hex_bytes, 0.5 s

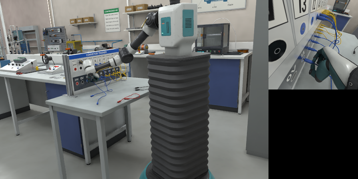R -394 396 1882, -36 90 26, 58 0 81, 0, tips 18 36 106, 19 54 108, 7 43 74, -10 40 66, -21 39 59. Base. Camera 1256, -1 25 97, 100 6 0

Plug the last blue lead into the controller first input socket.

8777D7812800800800FFF8158A37A881F7667A18018007BF8018027C180680B7C3800800800
